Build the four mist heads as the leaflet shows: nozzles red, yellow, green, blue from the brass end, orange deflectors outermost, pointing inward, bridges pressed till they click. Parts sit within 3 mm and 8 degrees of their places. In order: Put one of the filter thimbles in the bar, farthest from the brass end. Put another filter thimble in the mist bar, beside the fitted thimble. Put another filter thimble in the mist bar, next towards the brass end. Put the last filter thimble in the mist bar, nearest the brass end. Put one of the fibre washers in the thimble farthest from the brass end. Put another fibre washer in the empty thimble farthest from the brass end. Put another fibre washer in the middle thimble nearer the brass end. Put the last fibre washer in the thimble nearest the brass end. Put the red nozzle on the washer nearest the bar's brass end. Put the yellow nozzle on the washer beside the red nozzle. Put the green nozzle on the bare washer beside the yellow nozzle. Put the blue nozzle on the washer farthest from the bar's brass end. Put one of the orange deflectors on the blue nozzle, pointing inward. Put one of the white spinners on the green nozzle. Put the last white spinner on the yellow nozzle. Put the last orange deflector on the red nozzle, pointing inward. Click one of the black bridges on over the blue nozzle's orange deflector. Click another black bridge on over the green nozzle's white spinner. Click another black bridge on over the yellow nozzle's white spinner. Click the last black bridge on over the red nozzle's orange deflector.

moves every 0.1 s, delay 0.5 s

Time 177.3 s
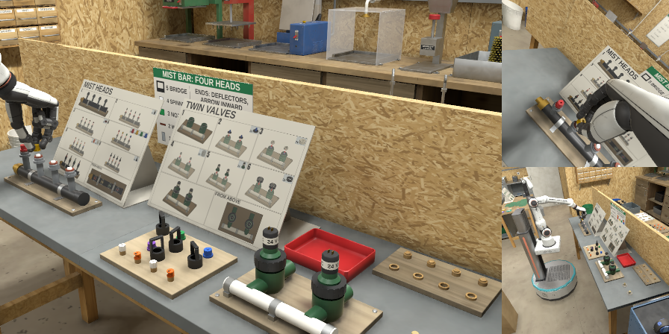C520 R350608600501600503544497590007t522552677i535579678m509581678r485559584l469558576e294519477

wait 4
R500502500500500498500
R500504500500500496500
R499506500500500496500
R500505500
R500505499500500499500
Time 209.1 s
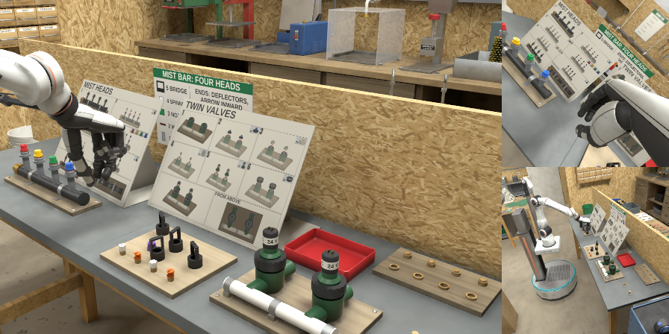C520 R413607532503600505536494593017t522547676i534585678m509586678r486557594l470556584e304519487

R529512463498482501500
R529514463497485501500
R525517466497490501500
R518517475498495501500
R511515485
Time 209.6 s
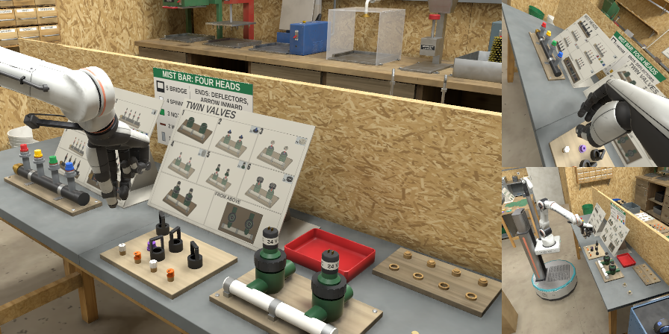C520 R429611511501600504501496600017t522547676i534585678m509586678r486557594l470556584e333526483

R505511493
R501505498
R499501500
hold
hold
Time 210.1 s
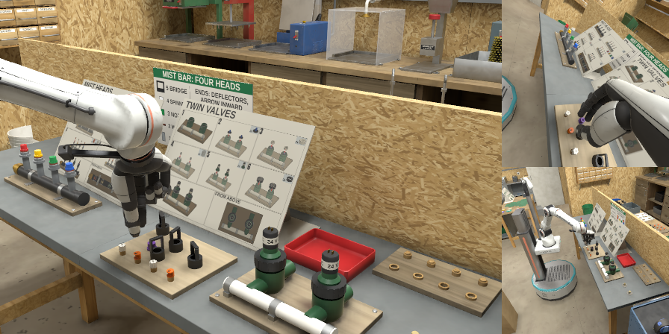C520 R441619495499600503485497599017t522547676i534585678m509586678r486557594l470556584e351537478

hold
hold
hold
R498499501
hold
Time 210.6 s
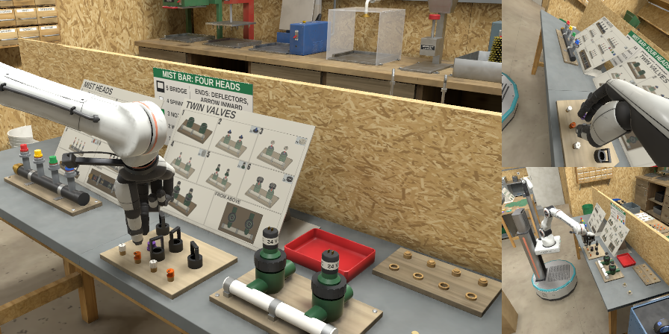C520 R441621494499600502485498599017t522547676i534585678m509586678r486557594l470556584e352537477

R498499500
hold
hold
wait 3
R497510500
R495521499
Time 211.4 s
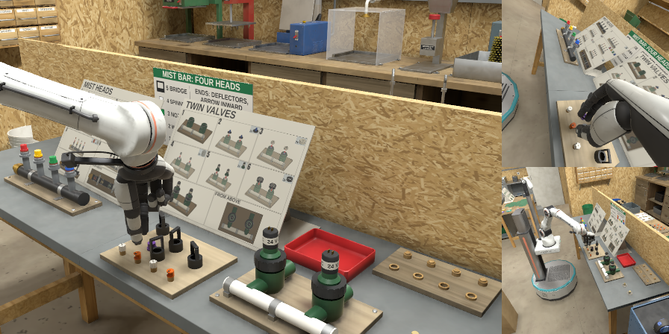C520 R441621495499600502485498599017t522547676i534585678m509586678r486557594l470556584e352537478

R495524499
R497520500500500500500
R499514500
R499508500
R499503500
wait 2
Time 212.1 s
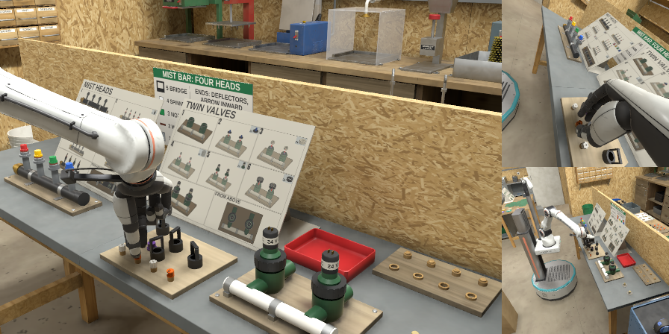C520 R439630494499600502485498599017t522547676i534585678m509586678r486557594l470556584e353538477

Rt500501500i500498500m500498500
Rt500504500i500496500m500495500
Ri500495500
Ri500495500m500495500
Rt500503500i500495500m500495500
Rt500503500i500495500m500499500
Rt500499500i500495500m500501500
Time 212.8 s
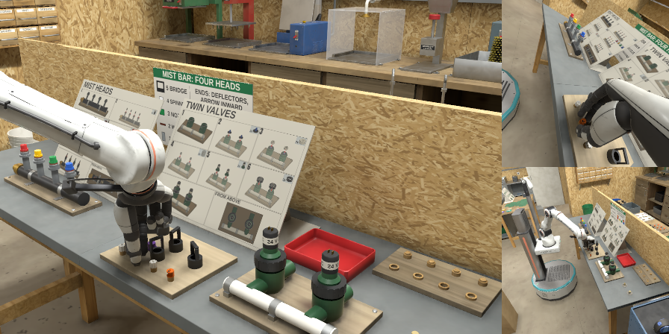C520 R439633494499600502485498599016t522548676i534584678m509585678r486557594l470556584e353538477

R499499500t500501499i500499499m500498499
Rt500504499i499499499m500496499r500501497l500500498
Ri499501499r500500496l500500496
Ri499500500r500500496
Ri500499500r500500496l501501497
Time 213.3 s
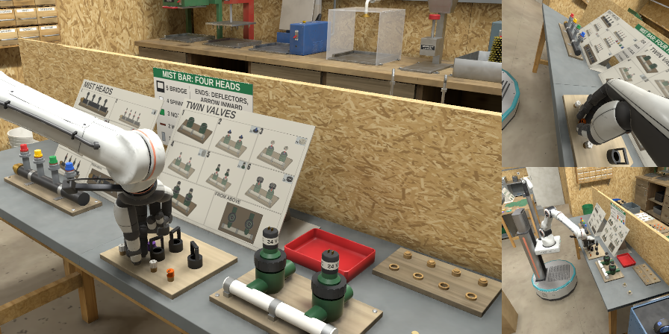C520 R439633494499600502485498599006t522551677i534578678m509580678r486557594l470556584e353538477

Rt500503499l501501497
Rr499501497
hold
R499498500
R499494500
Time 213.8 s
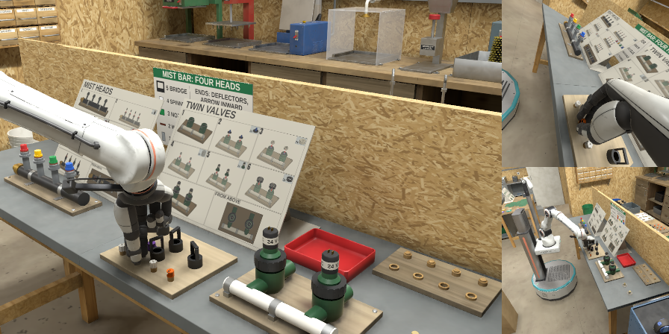C520 R439633494499600502485498599006t522552677i533578678m509579678r486557590l469556581e353538477

R499488500
R499477500r500501499
R497467502l500500499
R490462511500502500500
R483463521500505500500t500505499i499498499m500497499r500501499
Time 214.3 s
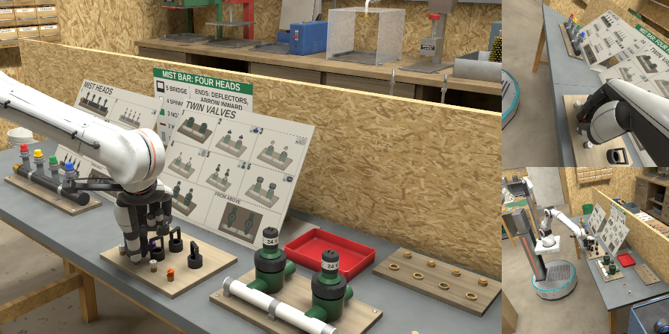C520 R439632494499600502485498599006t522551676i534577678m509579678r486558586l470557578e353538477

R478472528499510500500t500504499
R477481530500515501500t500505499
R477487529500517500500r500500499l501501499
R478490527500518499500
R478491527500518499500m500496498
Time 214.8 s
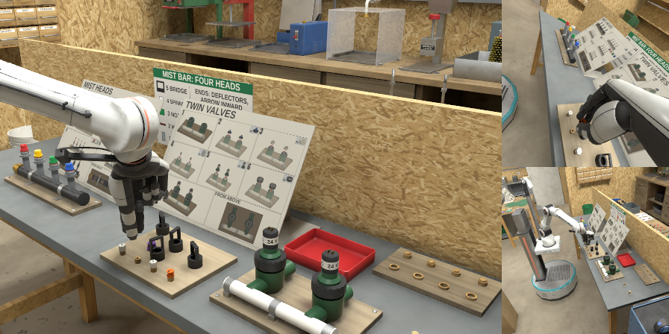C520 R436615499499600502488498599006t522552676i534577678m509579678r486559585l469557577e345532480

R478492528500518500500
R479493527501518500500
R479493527501518499500
R478493527500518499500
R478494527500518499500
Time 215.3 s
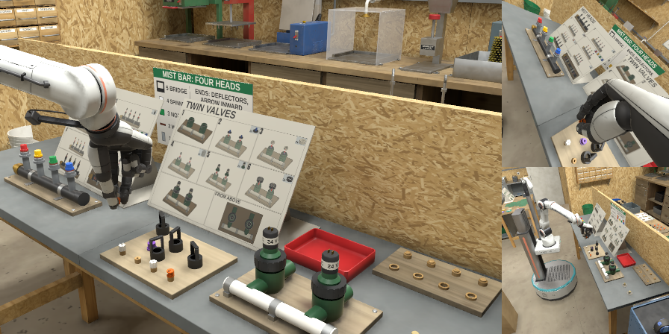C520 R424608515499600500520500598005t522552677i533577678m509579678r486559584l470558576e323522485

R478495528500518499500
R479495527500517499500
R479495527500517499500
R479496527500517499500
R479496526500517500500
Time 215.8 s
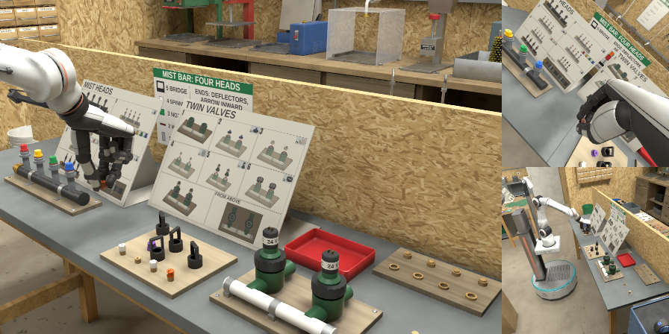C520 R413605530499600500552501585005t522552677i533577678m509579678r486559584l470558576e301519487

R481497525500516500500
R482497524500515500500
R481498524500515500500
R481498525500515500500
R480498526500516500500
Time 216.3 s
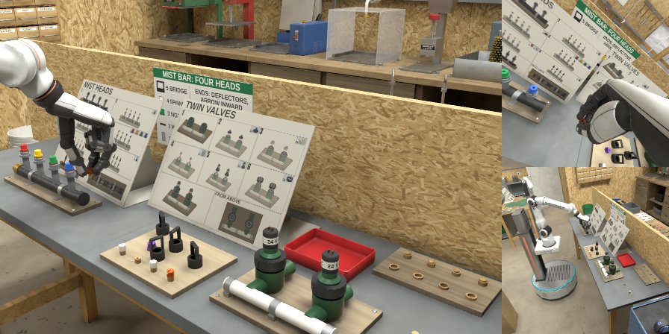C520 R402604545499600498577502564005t522552677i533577678m509579678r486559584l470558576e287520482

R480499528499516500500
R477500532500515500500
R476501533500512500500
R479503527
R485504519500502501500
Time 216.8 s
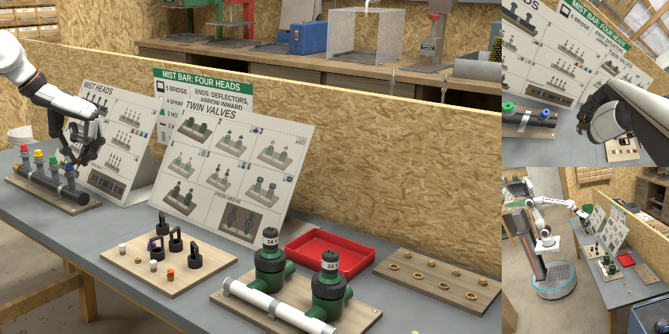C520 R392603558499600498592501538005t522552677i533577678m509579678r486559584l470558576e286520476

R492505509
R497504504
Ri500499500m499497499
Rt500504499
Rr500500501l500500501
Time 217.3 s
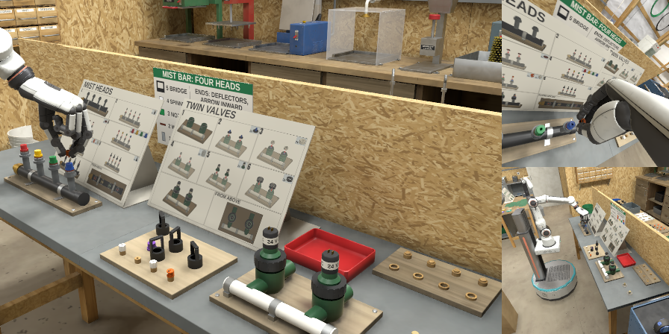C520 R381603573500600497598500521005t522552677i533577678m509578678r486559584l470558576e293519479

hold
hold
hold
R501500499
R501500498
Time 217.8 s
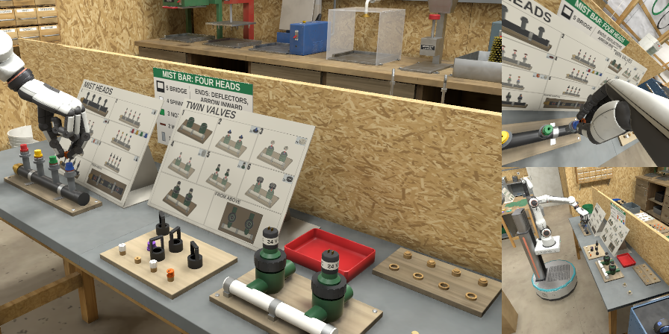C520 R380605575499600497598501521005t522552677i534578678m509579678r486559584l470558576e294519480

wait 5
R500501500499498498500
R499503500498497496500
R498503500498497495500
R499503500498497496500
R500504500499498497500
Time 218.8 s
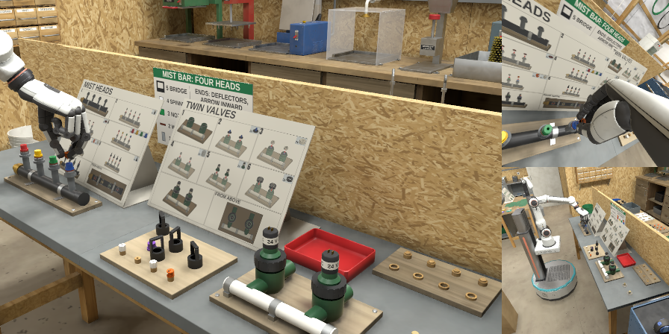C520 R381605574499600497598501521005t522552677i534577678m509579678r486559585l469558577e294519479

R500506500
R499506499500499500500
R500505499
hold
hold
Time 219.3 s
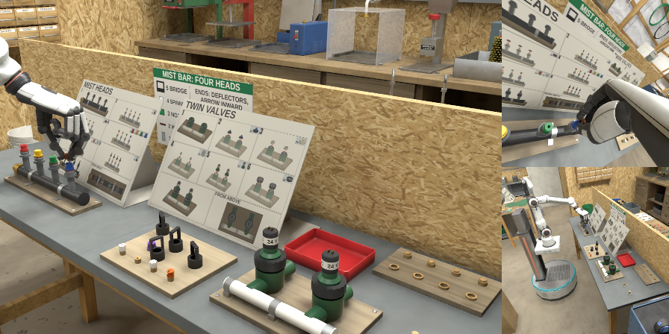C520 R381606575506600494596495526005t522552677i534577678m509579678r486559585l469558577e294519479

hold
Rt499502500i500499500m500499500
R500500499t500501500i500499500m500499500
Rt500499500i500501500m500501500
Rt500498500i500502500m500502500
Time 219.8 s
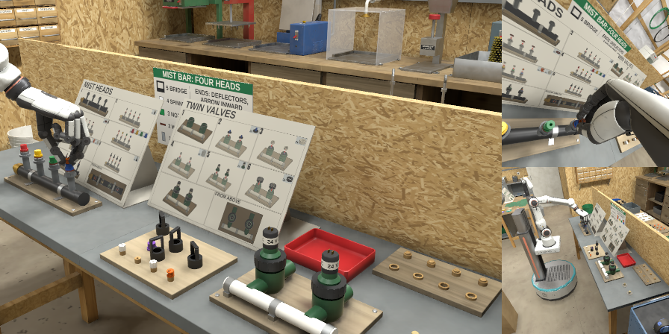C520 R381609575507600494596495527005t522552677i534577678m509579678r486559585l469558577e294519479

Rt500498500i500503500m500503500
Rt500497500i500504500m500503500
Rt500497500i500506500m500505500r500500503l500500502
Rt500499500m500504499
Rm500502499l500500502
Rr500500503l500500502
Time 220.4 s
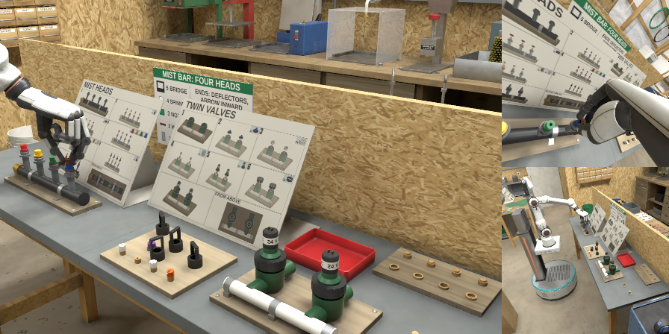C520 R381609574507600494596495527008t521550677i534579678m509580679r486559585l469558577e294519479

Rl500500502
Rr499500503l500500502
Rr499499503l501500502
Rr500499502
Rr500499502l501499501
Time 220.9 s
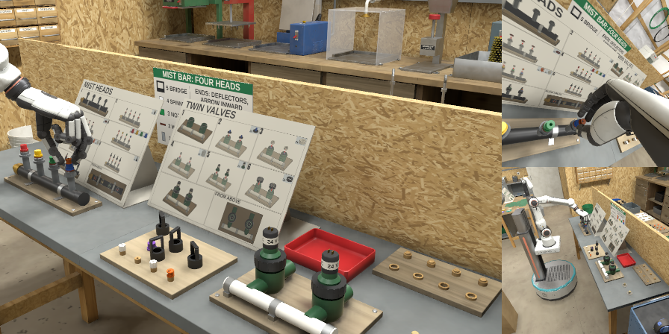C520 R381609574507600494596495527016t521548677i534585678m509585678r486559588l469558579e294519479

R500495500l500499501
R500488500r500499501l500499501
R505483492l501499501
R515484478l501499501
R523489465500499500500l501499501
R528496459501497501500
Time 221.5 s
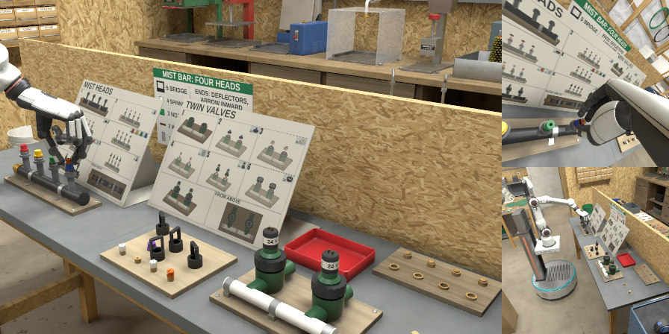C520 R381608575507600494596495527016t521548677i534585678m509585678r486558593l469557583e294519479

R530500457501496501500
R530502457501496500500
R530503457501496500500
R530504457501496500500
R530506456501496500500
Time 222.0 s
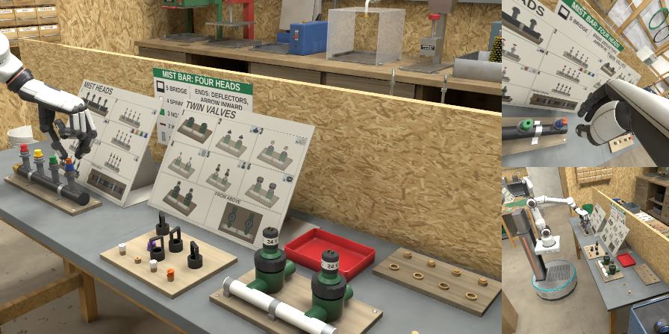C520 R389602562506600495595496530016t521548677i534585678m509585678r486557594l470555584e288520474

R529507457501496500500
R529508457501496501500
R529510457500496501500
R529511458500496500500
R528513459500495500500
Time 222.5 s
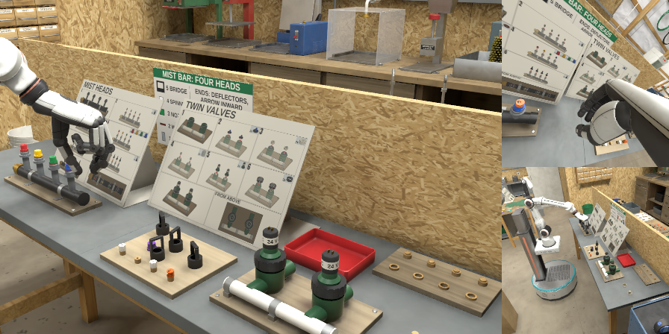C520 R405605539504600498592497538016t521548677i534585678m509585678r486557594l470555584e283521479

R527515461500496500500
R525518464500498500500
R520518471500499500500
R512516481
R506513490
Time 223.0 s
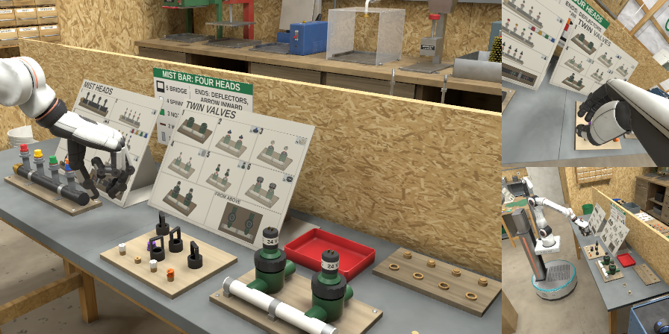C520 R420610516501600501589498546016t521548677i534585678m509585678r486557594l470555584e294519486

R502509496499500499500
R500504499
hold
R499500501
hold
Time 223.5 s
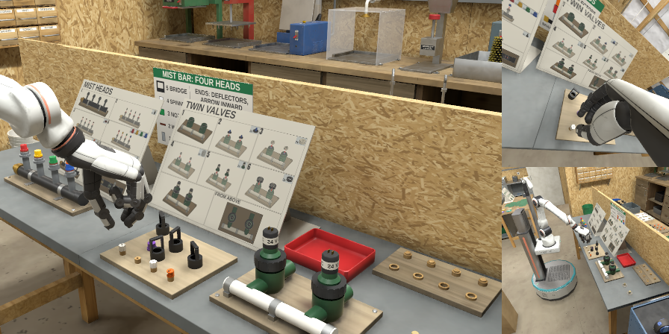C520 R430619502500600502588499548016t521548677i534585678m509585678r486557594l470555584e307519486

hold
hold
hold
hold
R499499501
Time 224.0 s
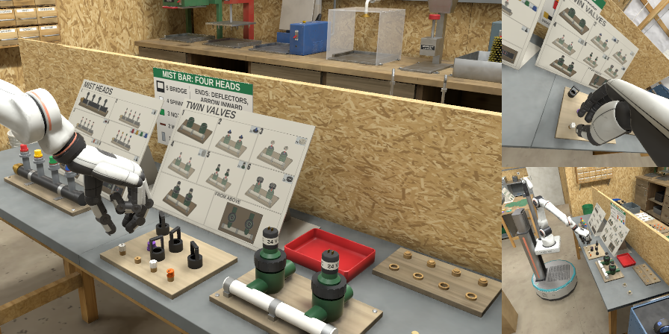C520 R430621502501600501587499548016t521548677i534585678m509585678r486557594l470555584e307519486

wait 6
R498511501
R497521503
R498525503
R499521501
R499515500
R499509500
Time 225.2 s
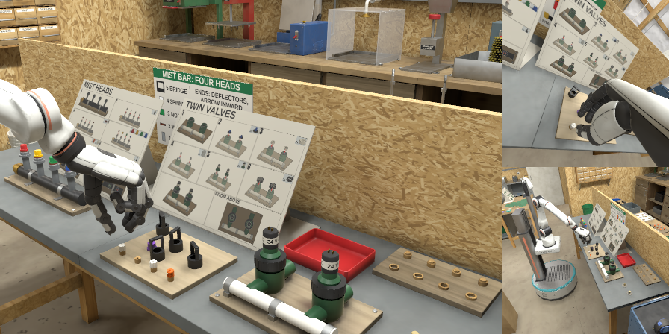C520 R430620502501600501587499548016t521548677i534585678m509585678r486557594l470555584e307519486

hold
hold
R499499500
Rt500506500i500494500m500495500
hold
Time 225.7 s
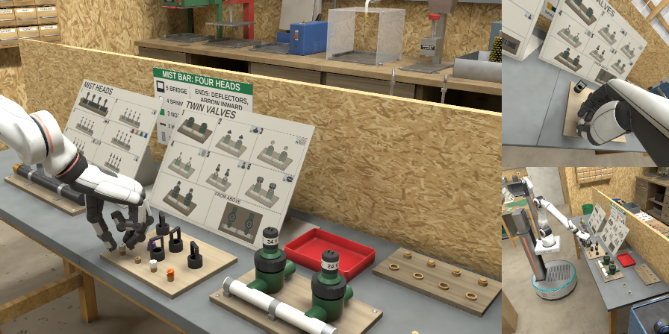C520 R429632503500600501587499548016t521548677i534585678m509585678r486557594l470555584e311520486

Rt500506500i500493500m500495500
Rt500501500i500493500m500495500
Rt500504498i499497499m500499499
Rt500507497i499498498m500498498r500500496l500501497
Rl501500496
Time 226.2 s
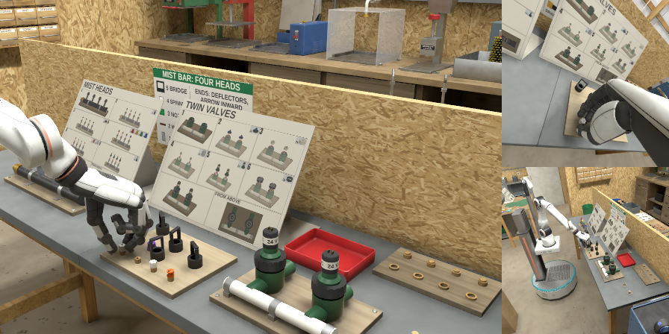C520 R429633503501600501587499548009t521552677i534581679m509582678r486557594l470555584e311520486

Rm500498499r500500496l501501496
Rt501505499i499497499r500500496l501501496
Rt501504499r500500496
Rr500501496l500501497
R500497500
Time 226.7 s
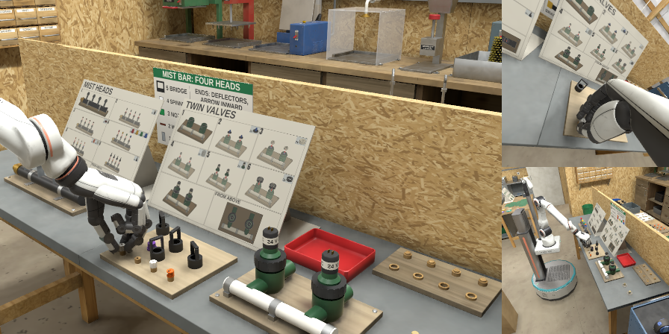C520 R429633503501600501587499548005t521554676i534579678m509581678r486557591l470556582e311520486

R500493500
R496485502r500502498l500500499
R490476507
R481471514
R472471521
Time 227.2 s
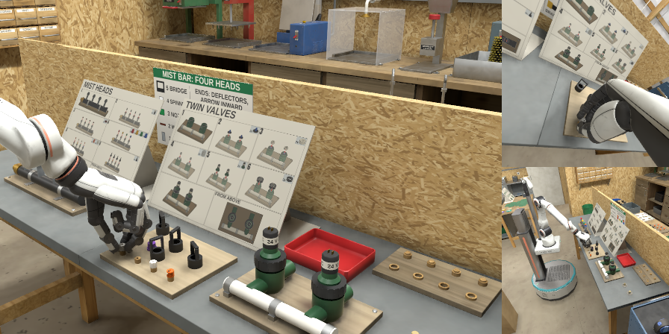C520 R429632503501600501587499548006t521554676i534579678m509581678r486557586l470557577e311520486

R465473527
R463477532
R464480534499500500500
R464482535
R464484536
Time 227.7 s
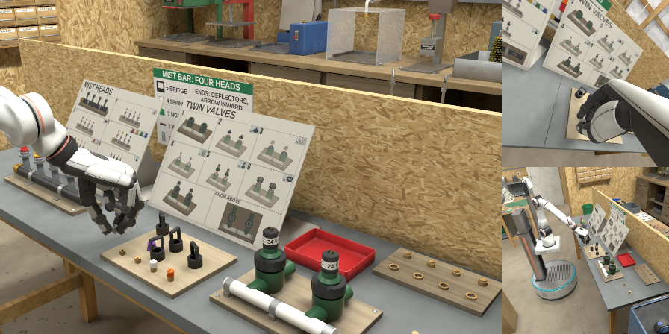C520 R422620509502600501588498548006t521554676i534579678m509581678r486559584l469557576e298519486

R465486537
R466487540500499501500
R467488540
R468489541
R469490542
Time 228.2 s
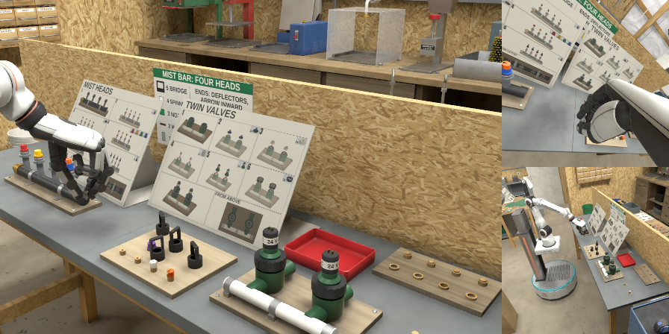C520 R402609527503600500588498548006t521554676i534579678m509581678r486559584l469557576e277522481

R470492543
R471493544500499501500
R472495546
R473496546
R476499545
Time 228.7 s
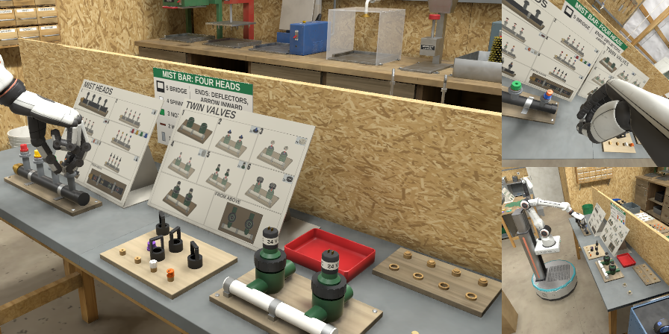C520 R385603550503600499588498548006t521554676i534579678m509581678r486559584l469557576e275524468

R478502543
R483506537
R489509526
R494509515
R497508506
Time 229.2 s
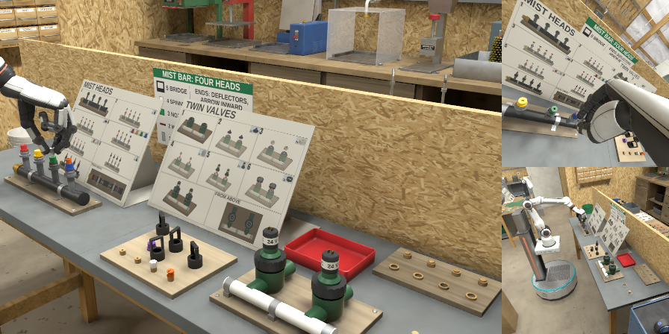C520 R370600574504600498588498548006t521554676i534579678m509581678r486559584l469557576e287521468

R499504501501500500500
R500502499
hold
hold
hold
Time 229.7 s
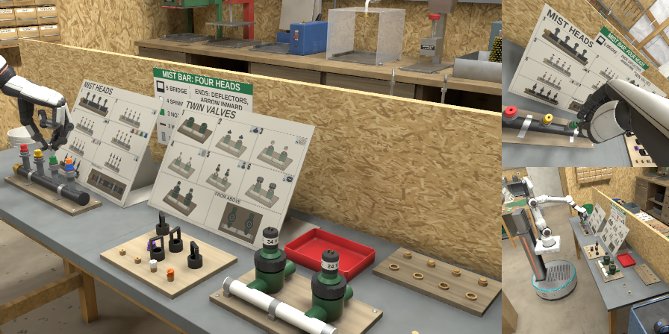C520 R365604587503600498587498549006t522554676i534579678m509581678r486559584l469557576e294520476

hold
hold
R501499499
hold
R501499499
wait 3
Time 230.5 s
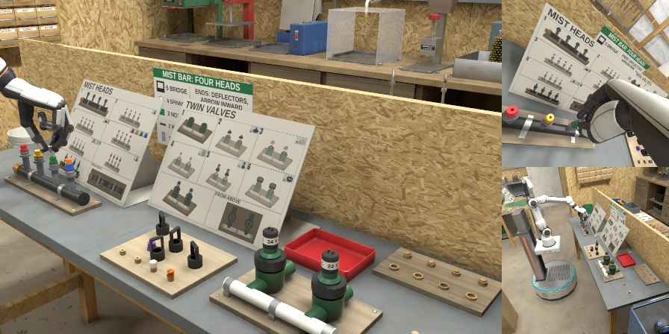C520 R365605587503600499587498548006t522554676i534579678m509581678r486559584l469557576e294520476

R500500499
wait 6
R501503500499499500500
R502507500499498501500
R501507500
R500505499
R500505499
R500504499
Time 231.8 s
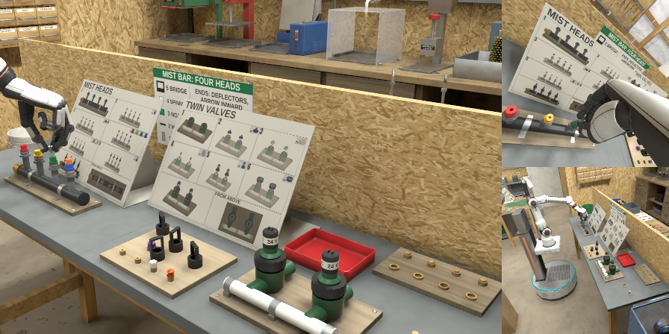C520 R365605587503600498587498549006t521554676i534579678m509581678r486559584l469557576e294520476

R500502499
hold
hold
Rt500503499i500498499
Rt500501500i500499500m500499500
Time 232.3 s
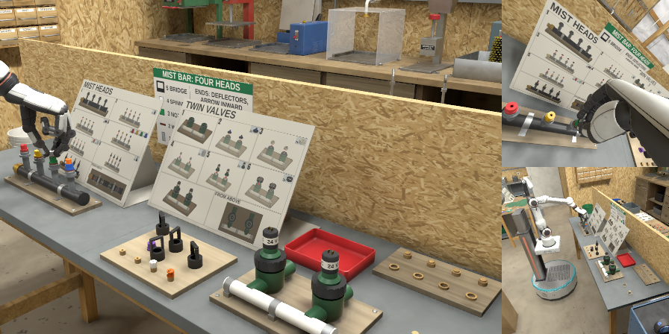C520 R365609587502600498587499550006t522554676i534579678m509581678r486559584l469557576e294519477

Rt500499500i500501500m500501500
Rt500499500i500502500m500502500
Rt500498500i500502500m500502500
Rt500497500i500503500m500503500
Rt500497500i500503500m500503500
Rt500497500i500503500m500502500r500499503l500499502
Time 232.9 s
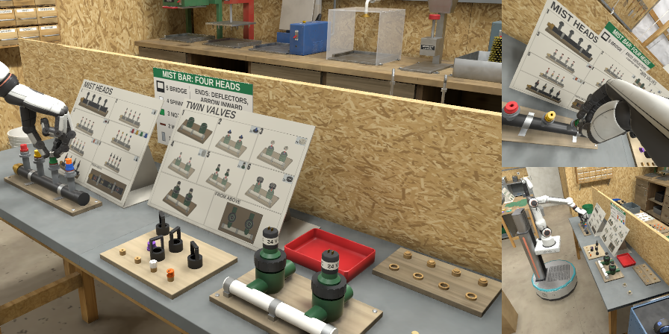C520 R365609587502600498587499550007t521553677i534580678m509581678r486559584l469557576e294519477

Rr500498506
Rr500499507
Rr500499506l501500502
Rl501500502
Rr500500503l501500502
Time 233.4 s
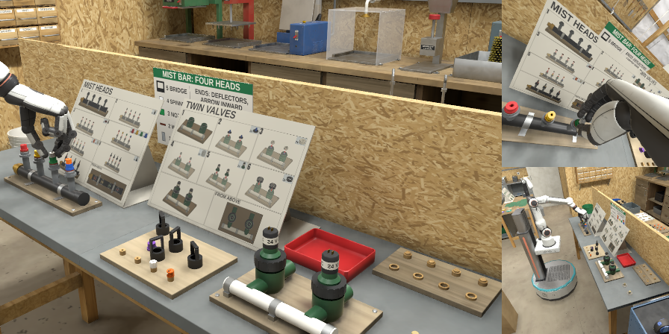C520 R365609587502600498587499550015t521549677i534584678m509585678r486559584l469557576e294519477

Rl500500502
Rl500500502
R500498500l500500502
R500491499l500500503
R502483497
R513479485
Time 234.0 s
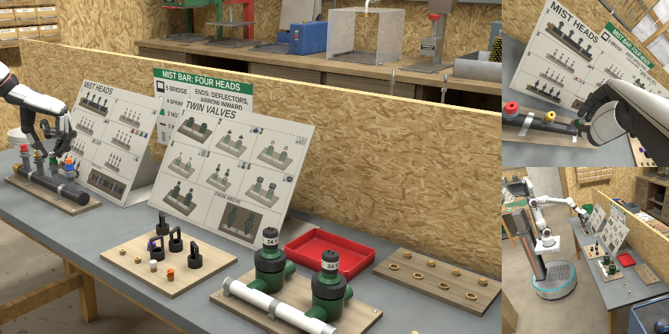C520 R365609587502600498587499550016t521548677i534585678m509585678r486557593l470556580e294519477

R524480471l501499501
R532486462500502500500
R535493459500503500500
R535498458500504500500
R536500457500504499500
